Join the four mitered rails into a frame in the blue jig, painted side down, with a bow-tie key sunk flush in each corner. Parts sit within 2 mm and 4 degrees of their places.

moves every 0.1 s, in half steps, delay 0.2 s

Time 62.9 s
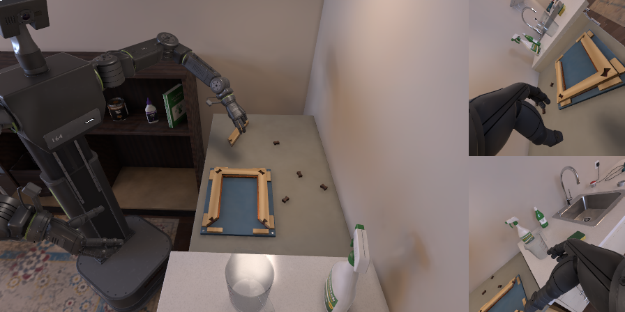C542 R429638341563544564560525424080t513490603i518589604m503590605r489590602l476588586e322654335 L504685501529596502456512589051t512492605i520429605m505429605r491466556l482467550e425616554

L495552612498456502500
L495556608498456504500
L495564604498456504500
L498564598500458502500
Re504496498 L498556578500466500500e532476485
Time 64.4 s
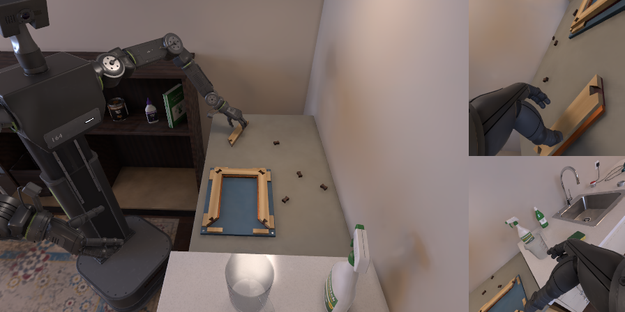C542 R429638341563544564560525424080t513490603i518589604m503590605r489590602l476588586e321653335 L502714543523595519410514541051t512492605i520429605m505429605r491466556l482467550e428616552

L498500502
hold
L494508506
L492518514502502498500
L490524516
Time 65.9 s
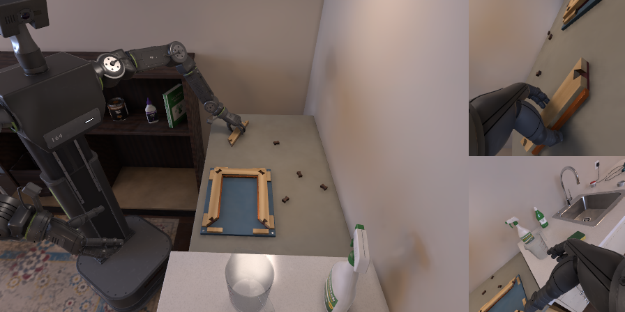C542 R429638341563544564560525424080t513490603i518589604m503590605r489590602l476588586e321653335 L501723545524595520410514541050t512492604i520429605m505429605r491466556l482467550e432622549

Lt500489500i500511500m500512500
Lt501495500i500502501m500502500r500500499
Lt501490499i500504500m500503499r500500498l500500498
Lt502482497i499507499m500505498r500500497
Lt502481496i499509498m500508497
Lt502480496i499512498m500511498r500500498l501500498
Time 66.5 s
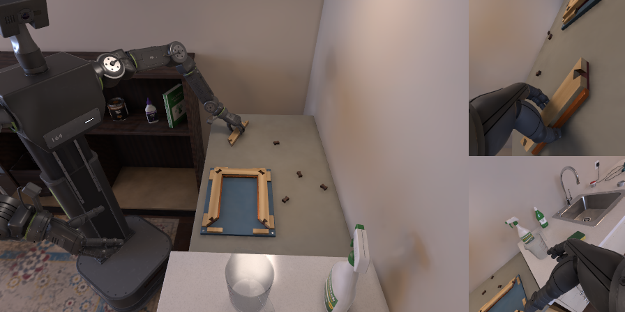C542 R429638341563544564560525424080t513490603i518589604m503590605r489590602l476588586e321653335 L501723545524595520410514541040t512487605i520435606m505434605r491466555l482467550e432622548

Lm500511498r500500498
Lr500500498l501500498
Lr500500498l500500498
hold
Lt502480495m499509497r500500498l500500498
L498492500
L498468500
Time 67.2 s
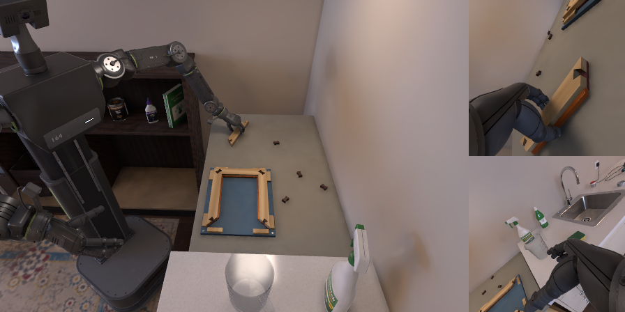C542 R429638341563544564560525424080t513490603i518589604m503590605r489590602l476588586e321653335 L501723545524595520410514541037t512485605i520436605m506435605r492467550l482467545e432622548

L496444490500504500500r500499499l500499499
L489434460500514500500
L480440425500524500500
L475454395500530500500
L471468379500532500500t501480496m500509498r500499499l500499499
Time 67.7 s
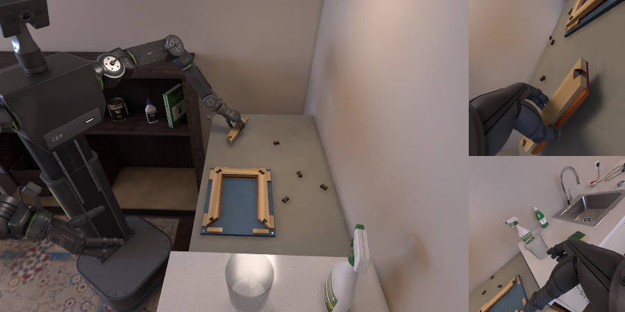C542 R429638341563544564560525424080t513490603i518589604m503590605r489590602l476588586e321653335 L500715542525595520412514545037t513486604i520436605m505436605r492466548l482466544e429617551

L469480373500532500500
L469486371498530500500
L469488371498530500500
L471492381498528500500r499499499
L474494407500522500500
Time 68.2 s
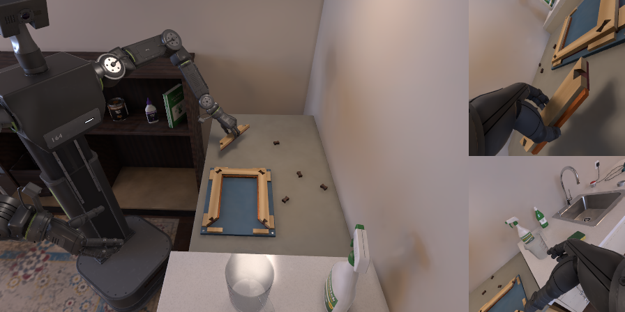C542 R429638341563544564560525424080t513490603i518589604m503590605r489590602l476588586e321653335 L495709517529595514423514563037t512486605i520436605m505436605r492465547l482465543e427613553

L482498438500514500500
L487500458500510500500
L489500464498508500500
L491500466498508500500
Re504500498 L491498466498508500500e508500494
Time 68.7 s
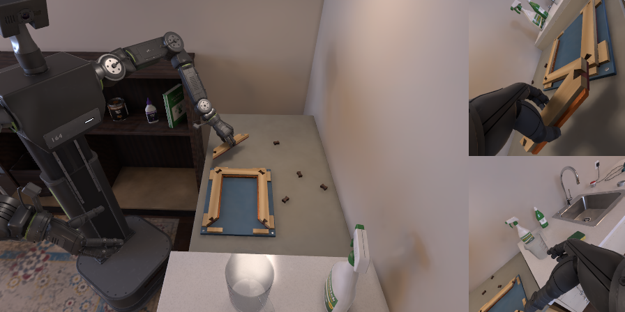C542 R429638341563544564560525424080t513490603i518589604m503590605r489590602l476588586e321653335 L491708500530595510432513572037t512486605i520436605m505436605r491464547l482465543e429615551

Re506500498 L489500466500508500500e512496490
Re506500498 L489500468500508500500e516492488
Re508498498 L489500466500508500500e518492486
L491498466500508500500e518492486
L491500464500508500500e518492484
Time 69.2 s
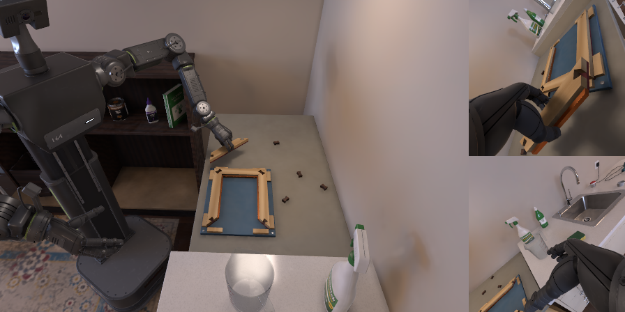C542 R429638341563544564560525424080t513490603i518589604m503590605r489590602l476588586e322653335 L490707493530595508437514576037t512486605i520436605m505436605r491464547l482465543e431616549

Re506500498 L491500464498508500500e520492482
Re506498500 L491500464498508500500e522490481
L491500464498508500500
L489502450500512500500
L482502422500518498500e566468432
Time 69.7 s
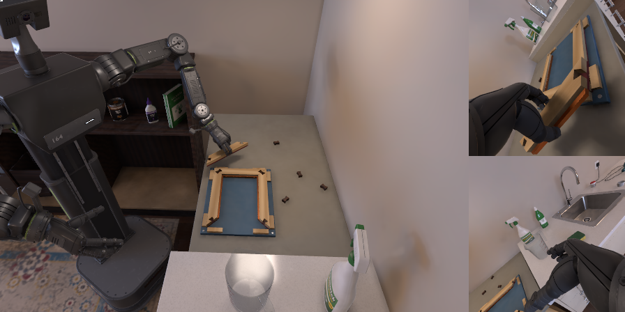C542 R429638341563544564560525424080t513490603i518589604m503590605r489590602l476588586e322654335 L488707486531595506441514579037t512486605i520436605m505436605r491464547l482465543e435615547

L477504395500526500500e584456402
L473504385500532500500e587450382
L474502401500530502500e569456390
L481502440e540468429
L489500476498508500500e517484464
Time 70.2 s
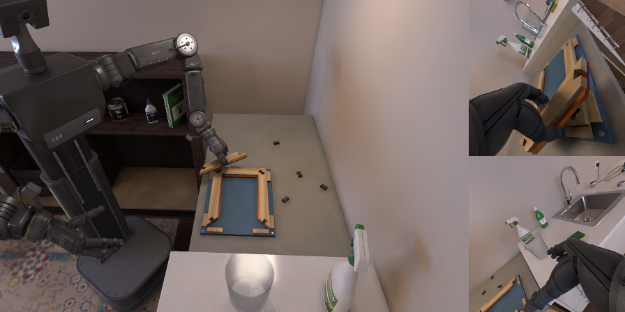C542 R429638340563544564560525424080t513490603i518589604m503590605r489590602l476588586e322654335 L484707468532595502454514588037t512486605i520436605m505436605r491464547l482465543e448609532

Le504490490
hold
hold
hold
B506505492
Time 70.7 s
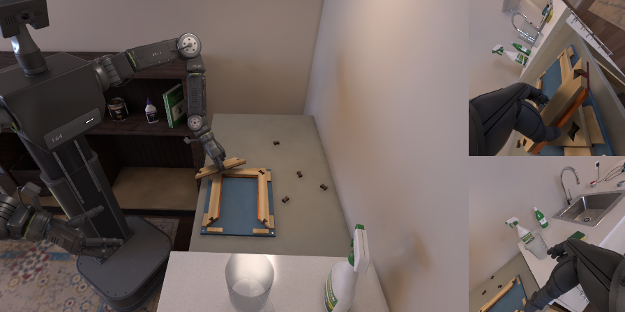C542 R429637341563544564560525424080t513490603i518589604m503590605r489590602l476588586e322654335 L482707463532595499459514590037t512486605i520436605m505436605r491464547l482465543e453606523

Lt500479495m500508498 B517514477
B529524460
B538530449
B543533443
B541532445
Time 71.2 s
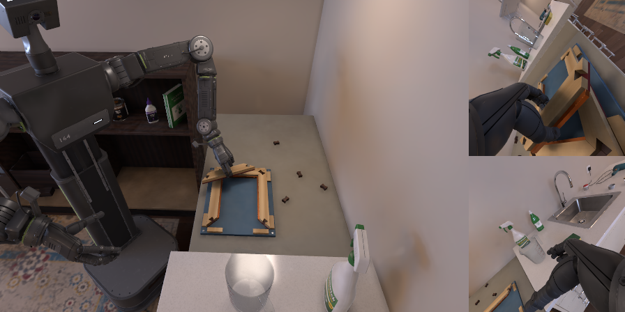C542 R431638335568544559554525419080t513490603i518589604m503590605r489590602l476588586e323654338 L495708452531595497467514593037t511486604i520436605m505435605r491464547l482465543e466606516

B534527453
Lt503480496m500509498 B523518467
L486492502 B511508485
hold
hold
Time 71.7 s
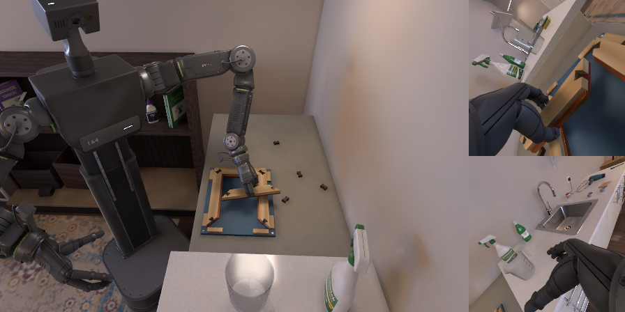C542 R432638322577544547540525412080t513490603i518589604m503590605r489590602l476588586e321653345 L514707427530595492483514598037t511486604i520436605m506435605r491464547l482465543e499603494

hold
R500506496
hold
hold
Lt503479495
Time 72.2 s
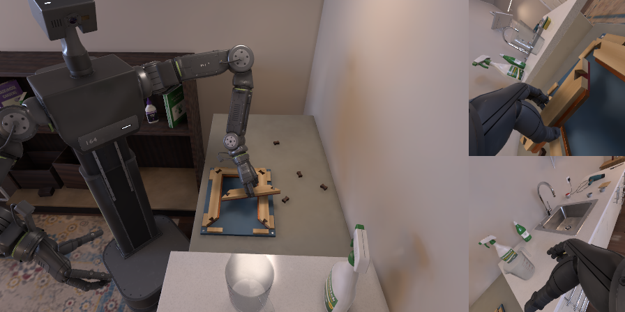C542 R432638323576544547540525412080t513490603i518589604m503590605r489590602l476588586e323653344 L514707428530595492483514597037t511486604i520436605m506435605r491464547l482465543e500604493

hold
hold
hold
R496502502500500500500 L496468500e498474492
L496436500e490444498
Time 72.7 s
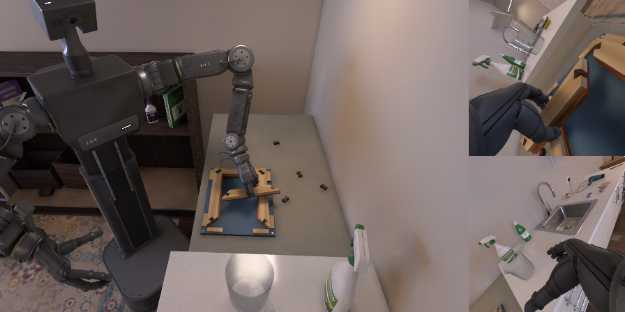C542 R432637323577544547540525412080t513490603i518589604m503590605r489590602l476588586e323653344 L514707428530595492483514597037t512486604i520436605m506436605r491464547l482465543e500604493

L494406500
L494400502
L494424502e480436502
Le490468496
hold
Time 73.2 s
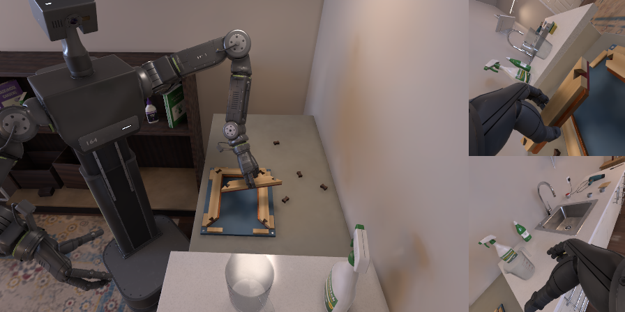C542 R432637323576544547540524412080t513490603i518589604m503590605r489590602l476588586e323653344 L514693428530595491483515597037t512485604i520436605m506435605r491464547l482465543e497592494

hold
hold
L494498500
hold
hold
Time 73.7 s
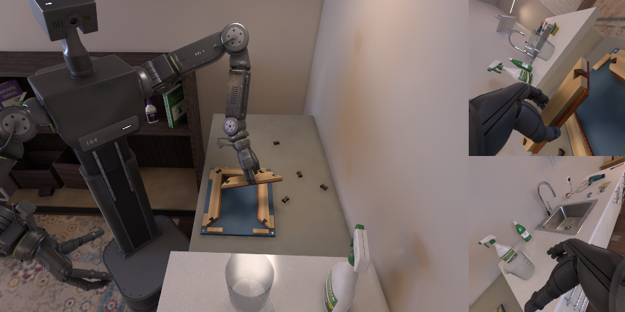C542 R432637323576544547540525412080t513490603i518589604m503590605r489590602l476588586e323653344 L514690428530595492483514597037t512485604i520436605m506435605r491464547l482465543e495586493

L492498498
L492498498
L492498498
hold
hold
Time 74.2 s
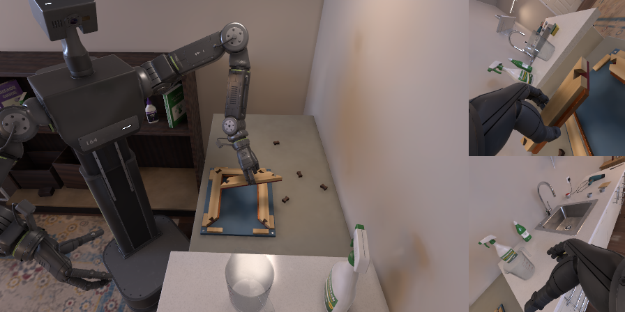C542 R432637323576544547540525412080t513490603i518589604m503590605r489590602l476588586e323653344 L514689428530595492483514597037t512485604i520436605m506435605r491464547l482465543e495586493

L484484482500506500500e503492478
L475470461500512500500e499478460
L462464431500520500500e500474438
L452470411500522500500e500480426
L448478403500524500500e502494422
L450486405500522500500e504506428
